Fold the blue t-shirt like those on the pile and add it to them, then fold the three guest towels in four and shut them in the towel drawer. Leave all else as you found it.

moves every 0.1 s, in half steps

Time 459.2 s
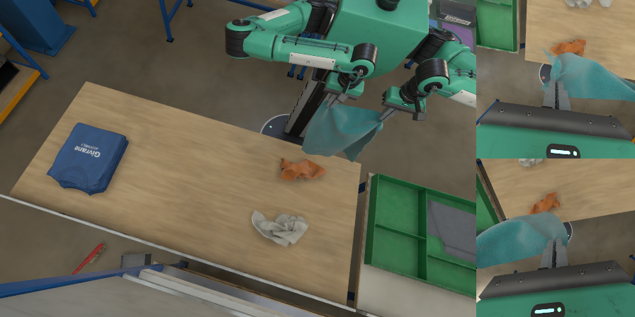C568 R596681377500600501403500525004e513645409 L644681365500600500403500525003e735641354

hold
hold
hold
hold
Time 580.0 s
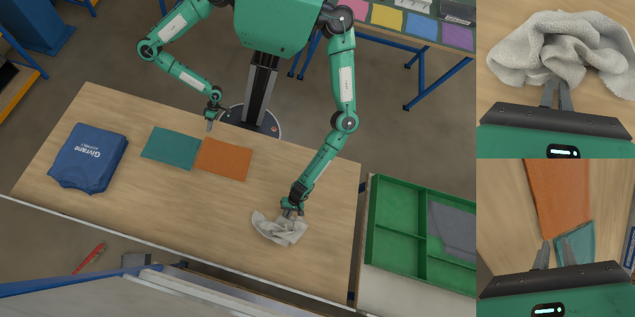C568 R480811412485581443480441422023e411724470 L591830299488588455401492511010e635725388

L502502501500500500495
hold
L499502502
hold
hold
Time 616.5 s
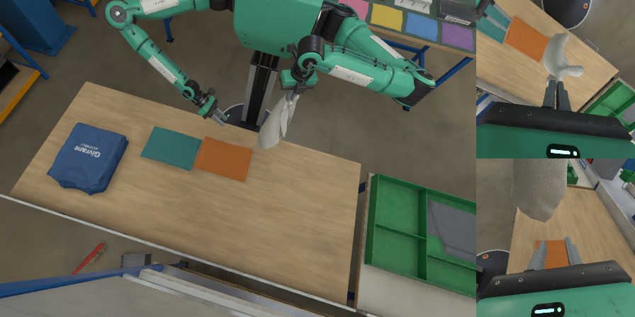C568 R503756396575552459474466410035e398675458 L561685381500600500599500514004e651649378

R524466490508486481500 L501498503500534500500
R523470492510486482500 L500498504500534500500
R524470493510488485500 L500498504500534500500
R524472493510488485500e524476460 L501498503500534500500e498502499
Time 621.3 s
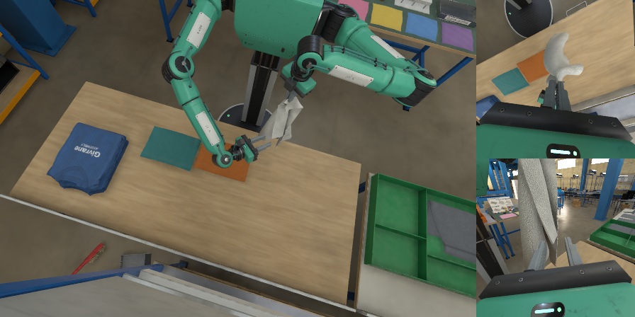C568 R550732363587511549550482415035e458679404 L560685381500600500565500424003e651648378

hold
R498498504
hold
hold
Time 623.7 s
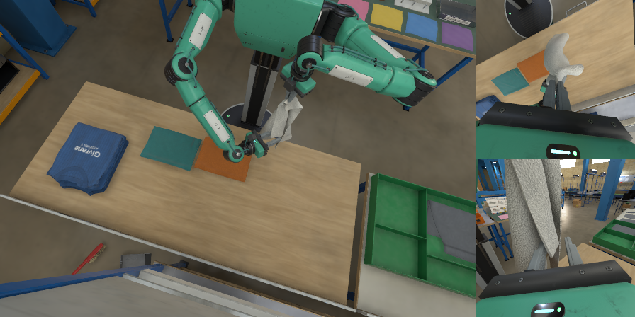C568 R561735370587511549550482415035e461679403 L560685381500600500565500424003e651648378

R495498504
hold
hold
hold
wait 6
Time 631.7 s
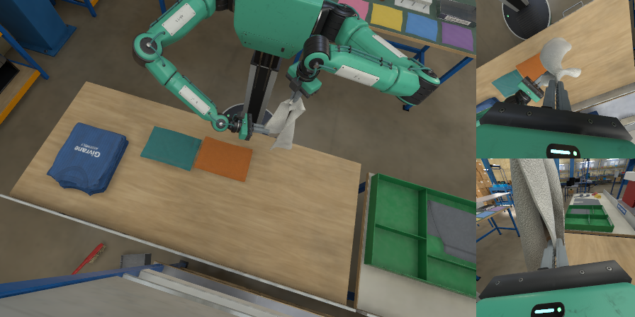C568 R551732375598520499502489401004e430675418 L565684381500600500562500422003e655649379

R484492509493532510500 L509498500
R485490510490530510500 L509498500500502500500
R488488509488530509500 L510498503500504500500
R488488509488530509500 L510498503
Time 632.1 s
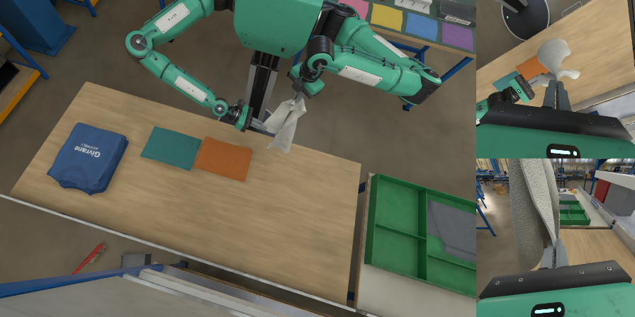C568 R548730377592527472477480405004e420681428 L567684380500600500561500421003e657650380

R486488509490530510500 L510498503
R486488509490532510500 L511498501500502500500
R488488509488532509500 L511498501500504500500
R488486509489528512500 L511498501
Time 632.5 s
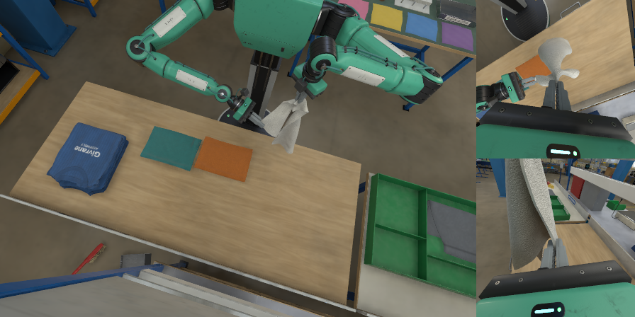C568 R544727378581531450458470414004e415696438 L569684380500600500559500420003e660650382

R486484509493526517500e503538515 L511498501
R485482510498526521500e506510497 L512500502500502500500
R486480513498524524500 L512500502500504500500
R487478516499522527500 L513500500
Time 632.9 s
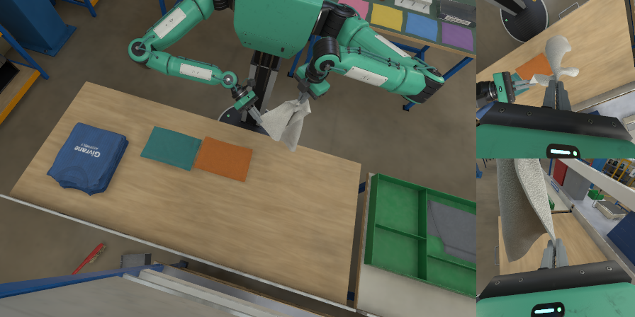C568 R541724380567540437449462423004e416700438 L572684380500600500558500419003e662651383

R487478516501520528500 L512500502500504500500
R487478516501520528500 L512500502
R485476515501520528500 L511500501
R487474516506518526500 L511500501500502500500
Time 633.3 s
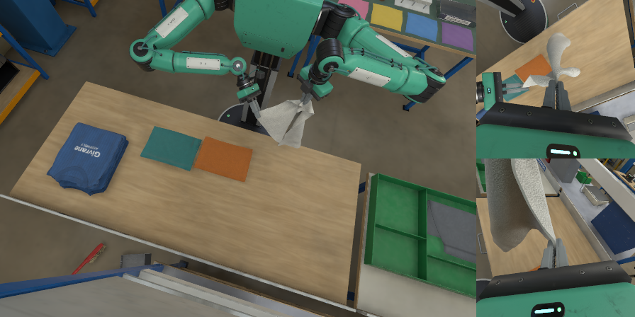C568 R538719383544553428447451431004e421693430 L575685380499600500557500418003e664652384

R488472514512514525500e530434453 L508500502498504499500
R488470514519506524500e525422461 L508500502
R488468514526502523500 L507498504500502500500
R488464514527500521500 L507498504500504500500
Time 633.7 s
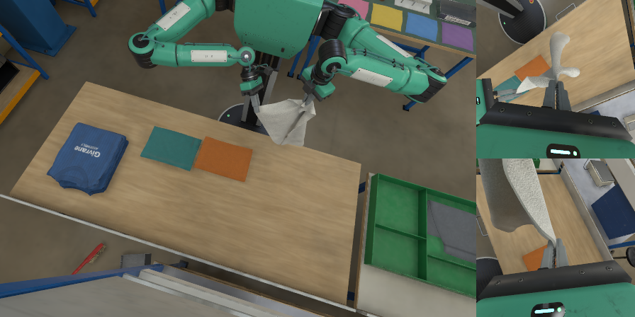C568 R535712386530571436453453426004e426678421 L577685380500600500556500417003e666653385

R491462513527500521500 L505500503
R492462514527500521500 L506502501
R491464513528500520500 L508502502500502500500
R492462511528498520500 L508500502
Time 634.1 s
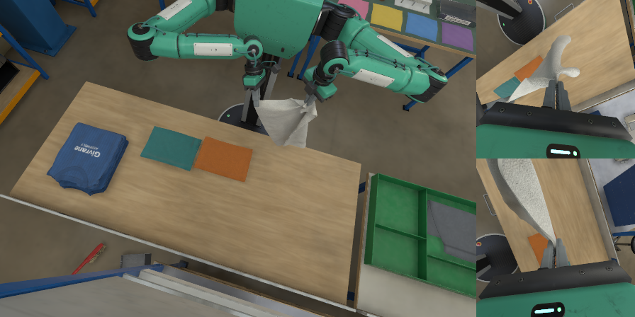C568 R533705388518586452460462417004e431663417 L579686379500600500554500416003e668654386

R493462512528498520500 L505500503500504500500
R495462513529496518500 L504500502e505500503
R495462513531494514500 L504502502500504500500e507500504
R494462511533492511500 L505500503e503498504
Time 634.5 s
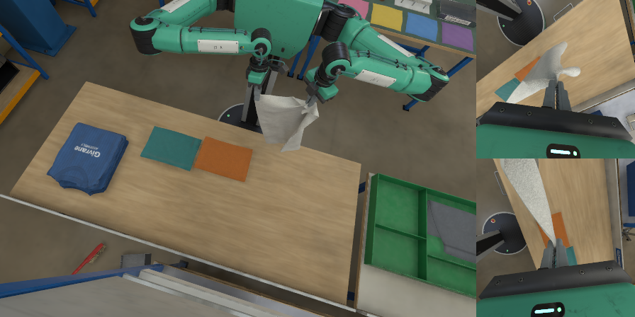C568 R533696390508596474467478408004e437654415 L580686379499600500552500415003e669654387

R494462511531492510500 L505500503
R496464512528492511500 L504500502501504498500
R496466512527494510500 L504502502
R498472508521494507500 L504502502
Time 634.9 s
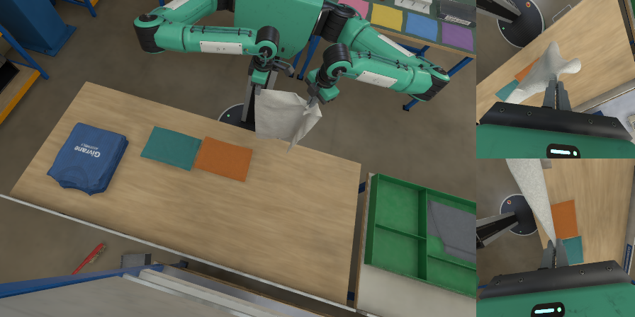C568 R532690391502600493473494404004e442650412 L581687379500600500551500414003e670654388

R497480505515496506500
R497488505 L498498504500502500500
R497494505502500501500
hold
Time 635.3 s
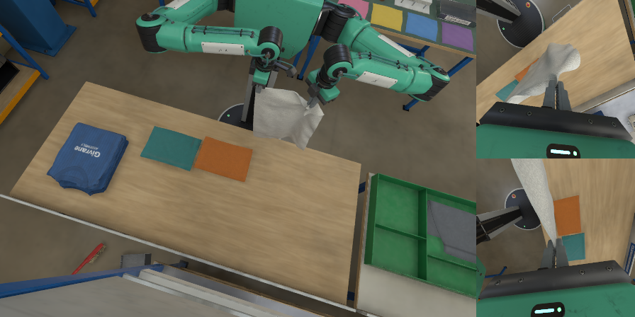C568 R532687392500600500475500403004e444648412 L581687378500600501551500414003e671654388

hold
hold
hold
R498500504
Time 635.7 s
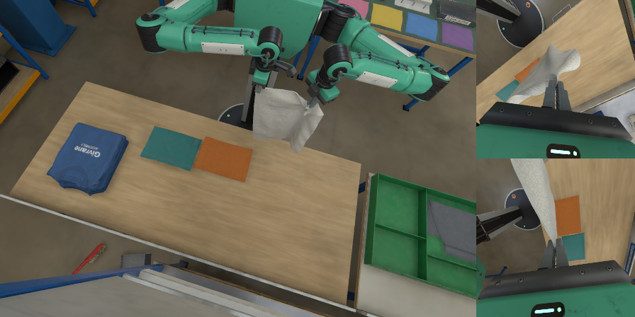C568 R532687392500600500475500403004e444648412 L581687378500600501551500414003e671654388

R498502504
hold
hold
hold
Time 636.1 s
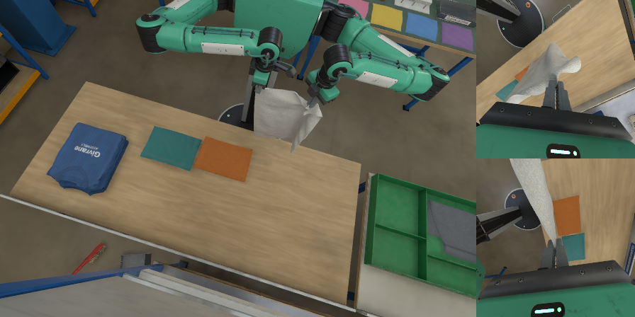C568 R532687392500600500475500403004e444649412 L581687378500600501551500414003e671654388

hold
hold
hold
hold
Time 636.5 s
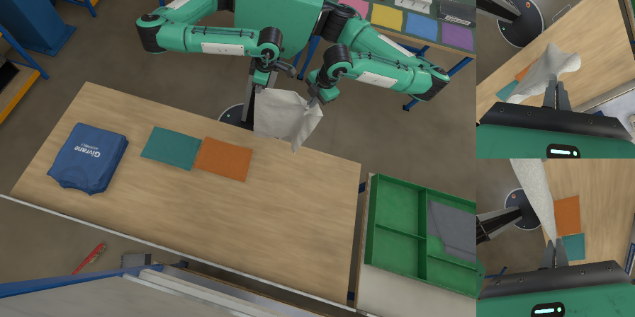C568 R532687392500600500475500403004e444649412 L581687378500600501551500414003e671654388

hold
hold
L497508505501496503500
L495520504502490505500
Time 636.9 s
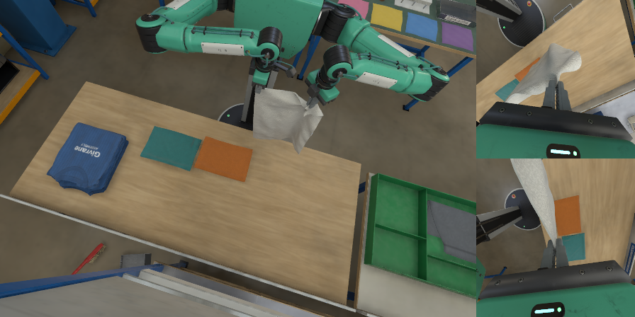C568 R532687392500600500475500403004e444649412 L581688379499600501552501414003e671655389

L494532503504482509500
L491540504504478514500
L488544505506474515500
L485546508508472515500
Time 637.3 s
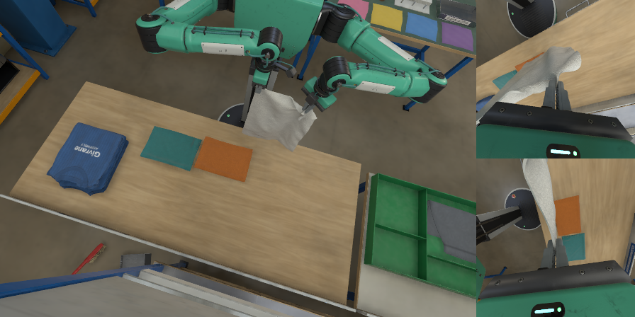C568 R532687392500600500475500403004e444649412 L579698379489599504566510426003e675660391

R498498504 L483544507508472518500
L482542508508472518500
L480540507511472517500
L479540509514474517500
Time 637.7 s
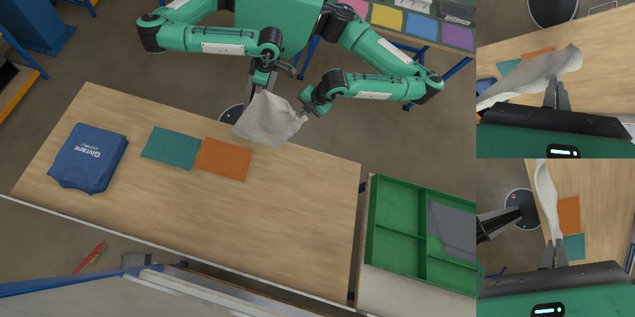C568 R532687392500600500475500403004e444649412 L576708380475597508578525442003e679667394

L476538507514476517500e513518509
Re502494501 L473536508514476517500
L469534511515476519500
L468532512515476519500
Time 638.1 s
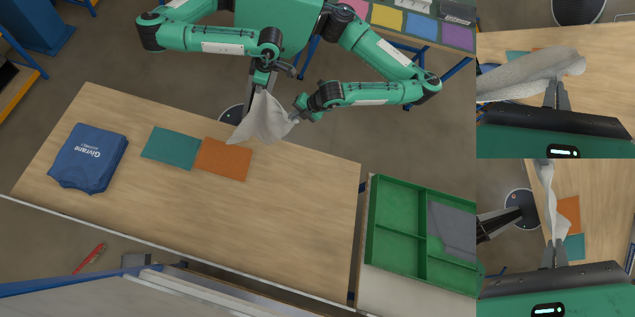C568 R532687392500600500475500403004e444647412 L570716382461591512582541460003e681671396

L469530511514476517500
L469526511512478516500
L475520509509484512500
L480512507507488508520
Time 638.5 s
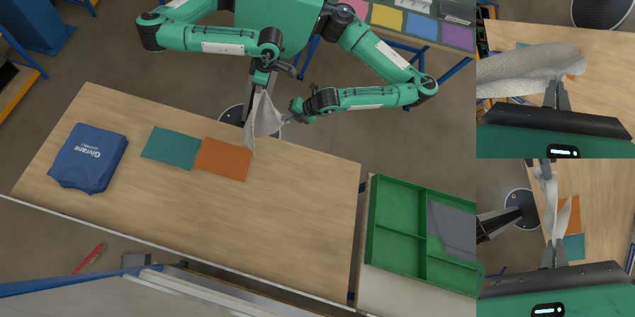C568 R532687392500600500475500403004e444648412 L564722383450586513582551476003e682675397

L487506507504492505500
hold
hold
L499498502500500500512
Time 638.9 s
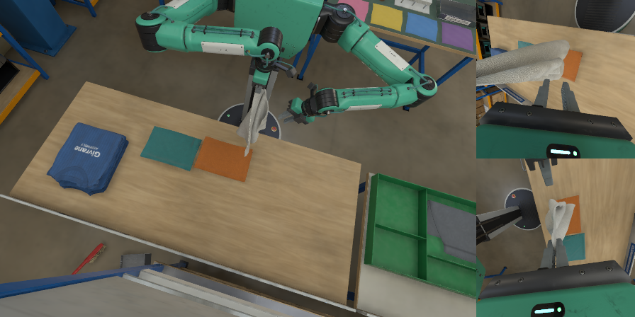C568 R532687392500600500475500403004e444648412 L563722383449585513582553479023e682676397

L502496501
L504494502
L506496501505496503500
L507498499509492505500
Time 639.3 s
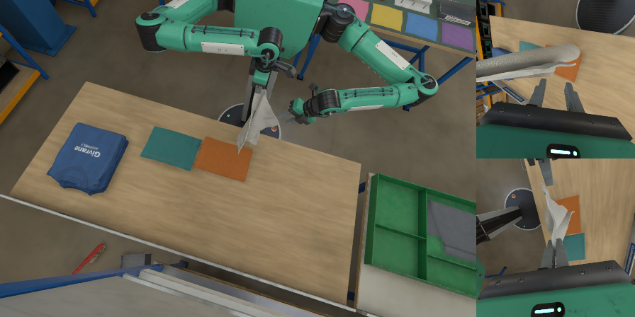C568 R532687392500600500475500403004e444648412 L565722383447584515582555482035e683676399

L510500499514488508500
L513500498518484510500
L515500497521482511500
L515502497523480512500
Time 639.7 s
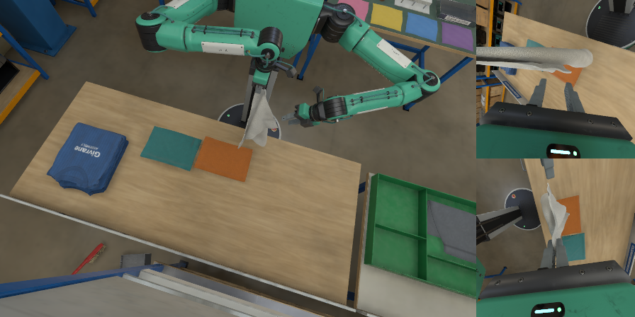C568 R532687392500600500475500403004e444648412 L567722382441578518579561497035e687677404

L514504496523480512500
L511506497524480511500
L511506497524480511500
L508504498525482513503
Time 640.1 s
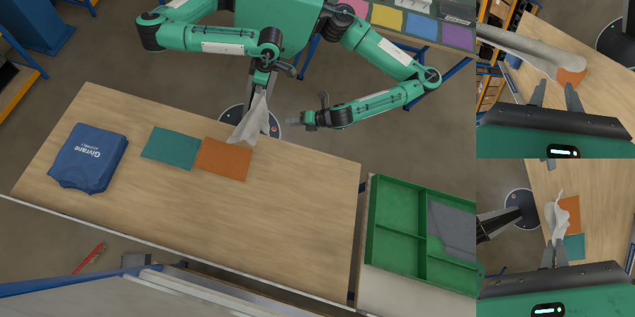C568 R532687392500600500475500403004e444648412 L571724380430568522571566524035e692678410

L505504498526482512500
L503506499527484510500
L500508500528488506500
L500508500531490505500
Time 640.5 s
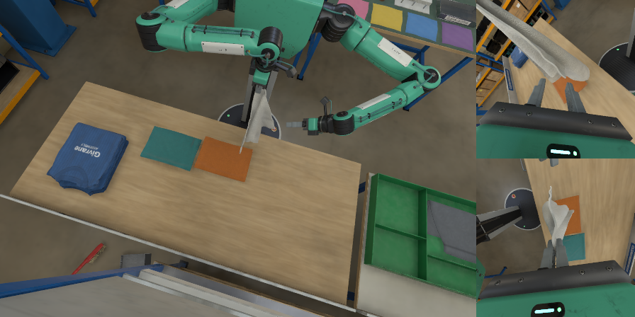C568 R532687392500600500475500403004e444648412 L572725380423559526564564542038e693680412

L500508500532492504500
L500510500532492504500
L497510501532492504500
L499512502532494504500e491510488
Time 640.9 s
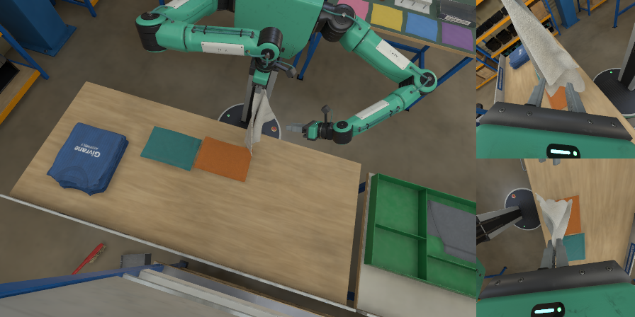C568 R532687392500600500475500403004e444648412 L572728379419547535558552563038e692683411

L500514500532494504500
L499514497531492505500
L498516499531492505500
L499516502532492504500
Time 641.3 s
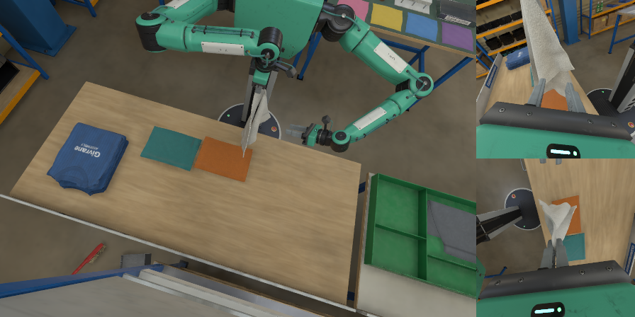C568 R532687392500600500475500403004e444648412 L572732378416536540553539576038e690686410

L499518502532492504500
L498518499530492503500
L498518499532494504500
L498520499532494504500e488534498
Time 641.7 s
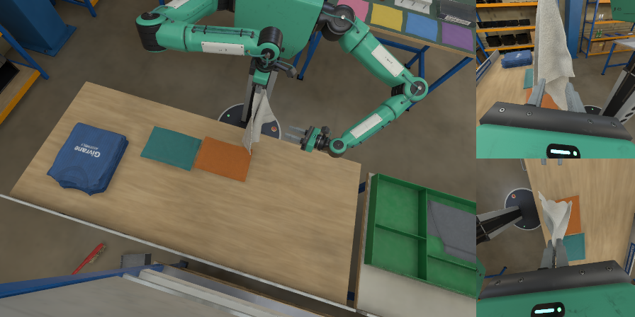C568 R532687392500600500475500403004e444648412 L572736377412522543547517587038e689691409

L497520501529492505500e489540503
L497518501526492503500e492540507
L499514502521494502500e492536507
L499510502515496501500
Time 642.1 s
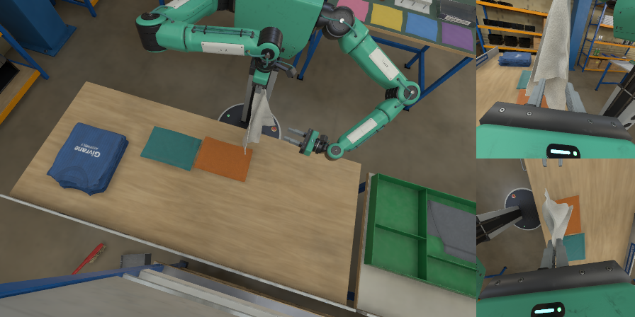C568 R532687392500600500475500403004e444648412 L572740377410512542542503591038e687699411

L496504503508498502500
hold
L498498504
hold
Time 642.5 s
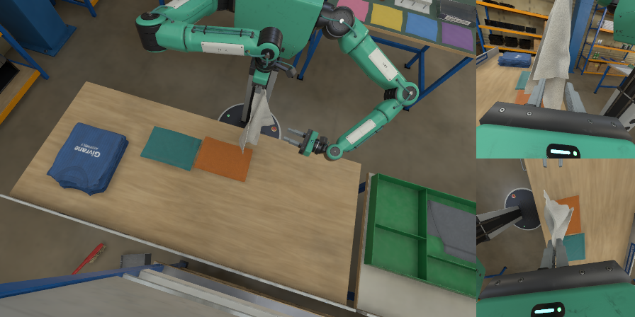C568 R532687392500600500475500403004e444648412 L572741377409510541542500591038e687700411

hold
hold
hold
hold
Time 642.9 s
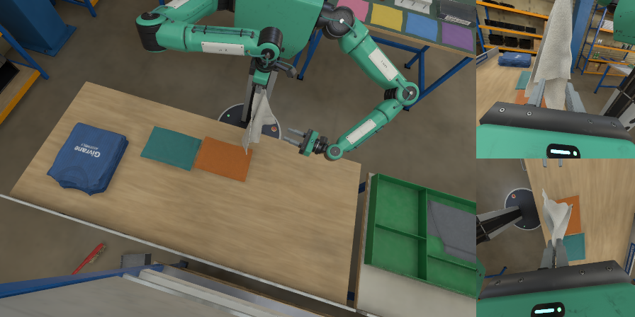C568 R532687392500600500475500403004e444648412 L572741377410510541542500591038e687700411

hold
hold
hold
hold
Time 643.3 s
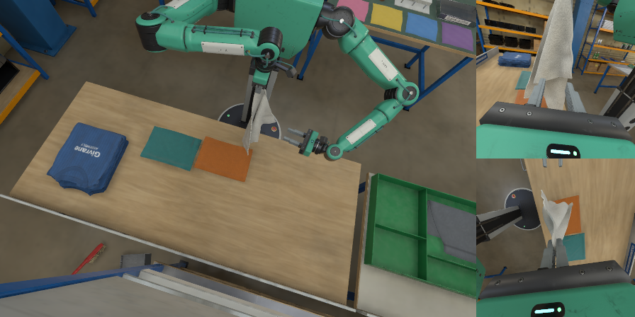C568 R532687392500600500475500403004e444648412 L572741377410510541542500591038e687700411

hold
hold
hold
hold
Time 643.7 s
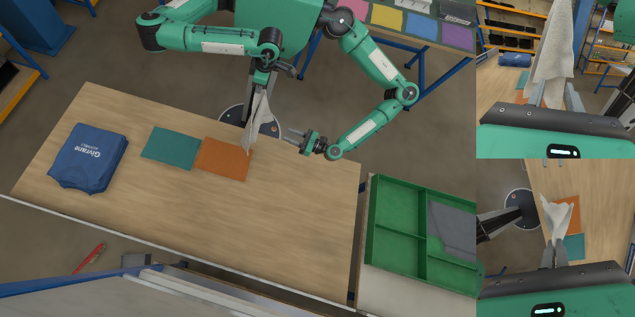C568 R532687392500600500475500403004e444648412 L572741377410510541542500591038e687700411

hold
hold
hold
hold
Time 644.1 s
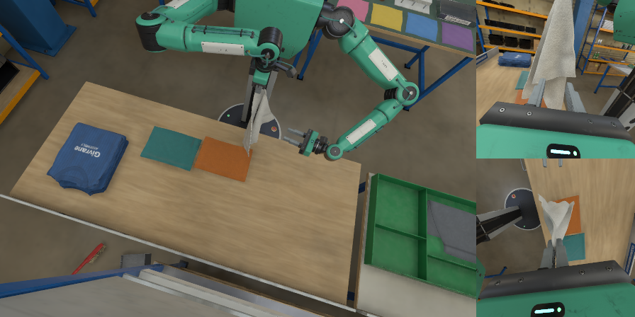C568 R532687392500600500475500403004e444648412 L572741377410510541542500591038e687700411

hold
hold
hold
hold
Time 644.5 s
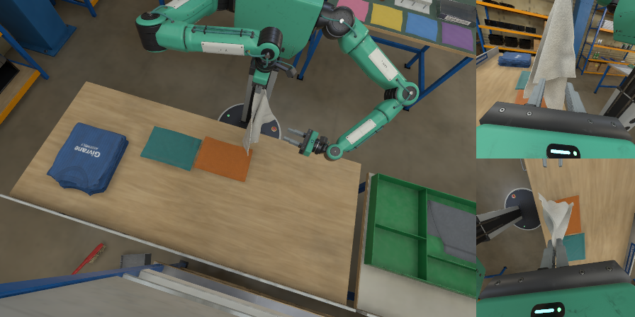C568 R532687392500600500475500403004e444648412 L572741377410510541542500591038e687700411

hold
hold
hold
hold
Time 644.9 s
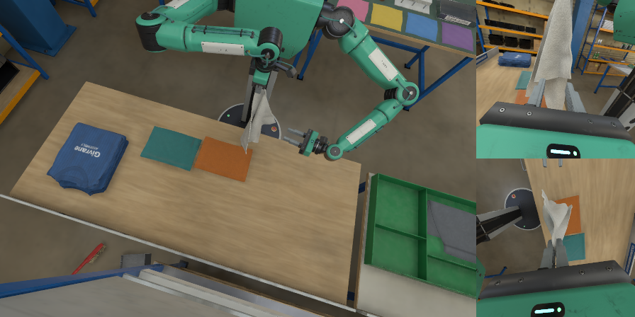C568 R532687392500600500475500403004e444648412 L572741377410510541542500591038e687700411

hold
hold
hold
hold
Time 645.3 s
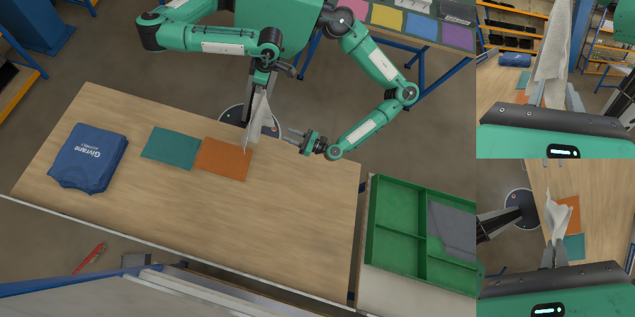C568 R532687392500600500475500403004e444648412 L572741377410510541542500591038e687700411

hold
hold
hold
hold
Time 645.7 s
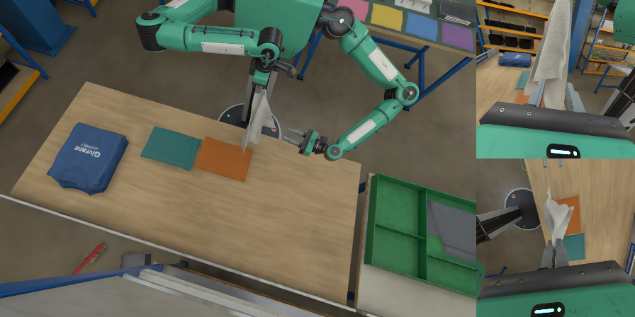C568 R532687392500600500475500403004e444648412 L572741377410510541542500591038e687700411

hold
hold
hold
hold
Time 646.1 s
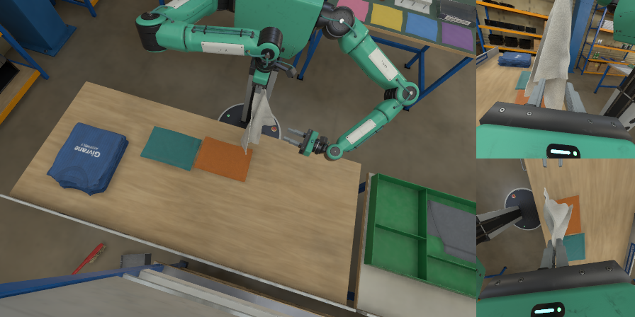C568 R532687392500600500475500403004e444648412 L572741377410510541542500591038e687700411

hold
hold
hold
hold
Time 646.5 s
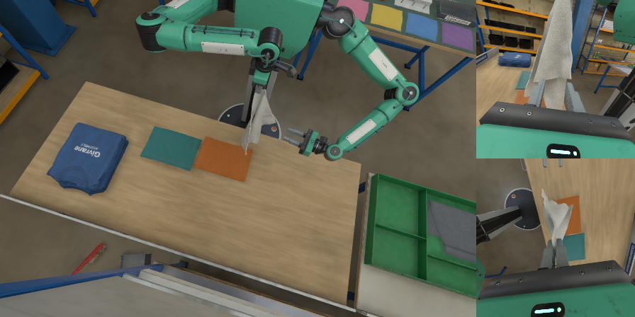C568 R532687392500600500475500403004e444648412 L572741377410510541542500591038e687700411

hold
hold
hold
L497498510497496496500
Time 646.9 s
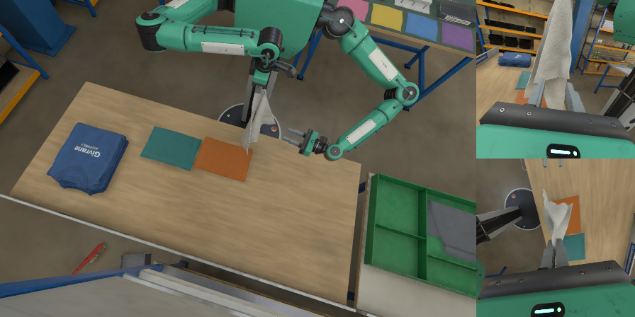C568 R532687392500600500475500403004e444648412 L572741377410510541542500591038e687700411

L496496516495492493500e512496516
L494494524493488487500e519494524
L494494528492486485500e523490528
L492492532491484484500e523484528
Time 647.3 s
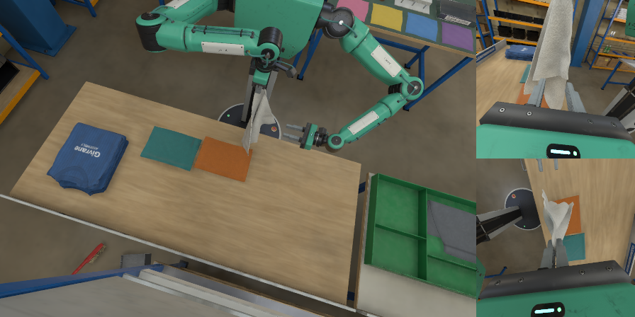C568 R532687392500600500475500403004e444648412 L571740381408520533534501594038e691698416

L489492533489482483500
L489494533489480483500
L491494534489480483500
L491494534489482483500
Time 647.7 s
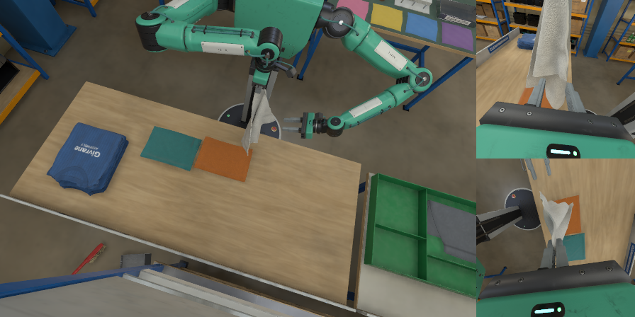C568 R532687392500600500475500403004e444648412 L569739389408536516519506598038e697691422

L493494530491484484500
L494494524493488487500
L495494518494492490500
L496496512496496495500
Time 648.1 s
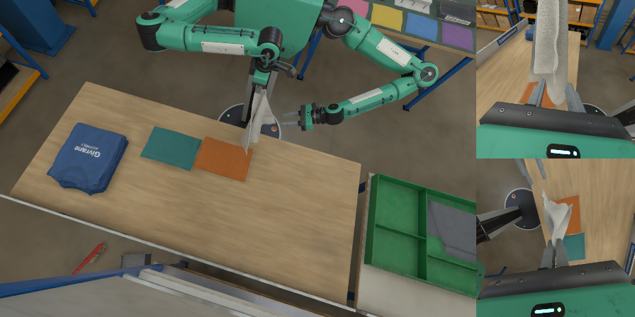C568 R532687392500600500475500403004e444648412 L568738393410544506512510599038e699685424

hold
hold
hold
hold
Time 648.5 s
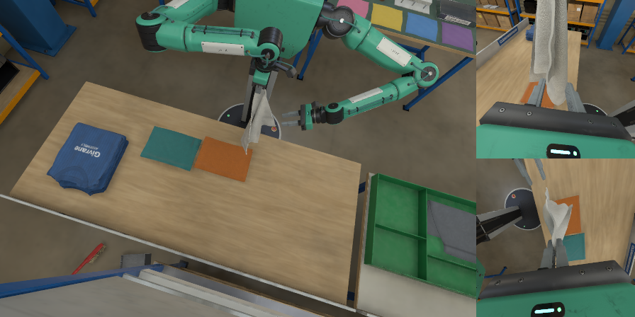C568 R532687392500600500475500403004e444648412 L568738393410544506512510599038e699685424

hold
L495500504
hold
hold
